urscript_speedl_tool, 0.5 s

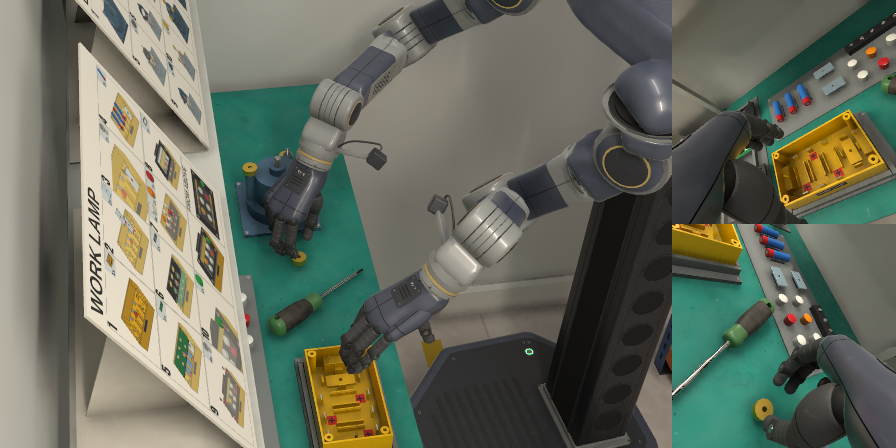R -22 1314 1284, 0 100 0, -60 0 -80, 30, tips 15 24 124, 24 69 125, 6 69 125, -10 40 66, -21 39 59. L 109 1208 985, 0 100 0, 96 0 27, 96, tips 15 12 123, 21 -106 124, 4 -106 125, -13 -107 122, -28 -104 102. Base. Camera 2146, 2 70 71, 100 -3 0

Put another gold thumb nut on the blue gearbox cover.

speedl(in_tool([0.001, -0.002, 0.043, 0.00, 0.00, 0.00]), a=5) # right
rq_move(175) # right
set_thumb([0.000, 0.000, 0.000]) # right
set_index([0.000, 0.000, 0.000]) # right
set_middle([0.000, 0.000, 0.000]) # right
set_ring([0.000, 0.000, 0.000]) # right
set_little([0.000, 0.000, 0.000]) # right
speedl(in_tool([0.000, 0.000, 0.000, 0.00, 0.00, 0.00]), a=5) # left
rq_move(0) # left
set_thumb([0.000, 0.000, 0.000]) # left
set_index([0.000, 0.000, 0.000]) # left
set_middle([0.000, 0.000, 0.000]) # left
set_ring([0.000, 0.000, 0.000]) # left
set_little([0.000, 0.000, 0.000]) # left
set_base([0.000, 0.000, 0.000])
